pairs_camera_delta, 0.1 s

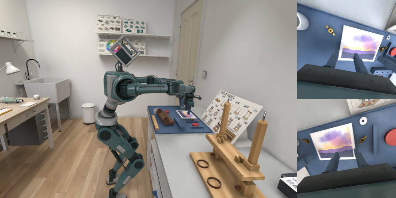R 337 105 1276, 2 86 51, 13 50 -86, 46. L 321 58 1428, 9 99 5, 9 4 -99, 46. Base. Camera 514, 3 -96 -28

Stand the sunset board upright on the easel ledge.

R: position x=-1 y=+2 z=+0 | L: position x=+1 y=+2 z=+0
